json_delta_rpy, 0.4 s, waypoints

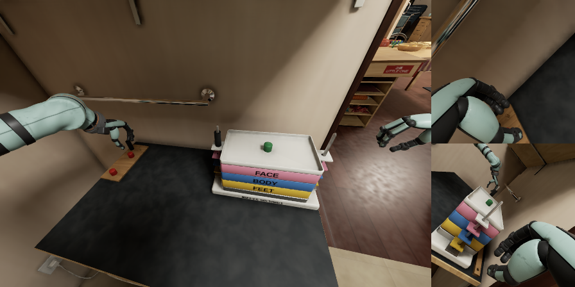R 623 -315 197, 5 34 -94, 21 91 35, 14, tips 13 26 105, 18 53 105, 3 53 105. L 579 458 146, 0 0 -100, -100 -3 0, 33, tips 13 -17 104, 18 -62 105, 4 -62 105. Base. Head 14 24. Camera 234 22 485, 73 22 -64, 23 -97 -7

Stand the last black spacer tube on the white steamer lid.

{"right": {"position": {"x": 0.2, "y": 0.0, "z": -0.2}, "grip": 0.18, "thumb": {"thumb_x": 0.0, "thumb_y": 0.1, "thumb_z": 0.0}, "index": {"index_x": 0.0, "index_y": -0.1, "index_z": 0.0}, "middle": {"middle_x": -0.2, "middle_y": 0.5, "middle_z": -0.7}}, "left": {"position": {"x": 50.0, "y": 90.8, "z": -40.0}, "rotation": {"roll": 0.3, "pitch": -0.1, "yaw": 6.8}, "grip": 0.41, "thumb": {"thumb_x": 0.2, "thumb_y": -0.2, "thumb_z": 0.0}, "index": {"index_x": 0.0, "index_y": -0.1, "index_z": 0.0}, "middle": {"middle_x": 0.0, "middle_y": -0.1, "middle_z": 0.0}}, "head": {"pan": -0.1, "tilt": 0.1}}
